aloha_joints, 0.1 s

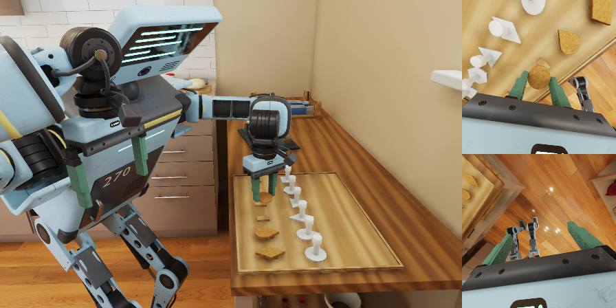R joints 159 57 -87 118 125 -109 68, 378 -261 296, 0 0 -100, 0 -100 0, 110. L joints 118 37 -79 112 -91 99 46, 472 142 86, 1 0 -100, -48 -88 -1, 43. Torso joints 311. Base. Camera 784 -570 549, -46 79 -40, 87 50 -2
[2.063, 0.639, -1.372, 1.958, -1.590, 1.733, 0.810, 0.39, 2.781, 0.993, -1.513, 2.055, 2.173, -1.904, 1.178, 1.00, 0.311, 0.000, 0.000, 0.000]

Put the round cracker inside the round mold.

[2.118, 0.759, -1.336, 2.041, -1.503, 1.773, 0.818, 0.39, 2.781, 0.993, -1.513, 2.055, 2.173, -1.904, 1.178, 1.00, 0.311, 0.000, 0.000, 0.000]
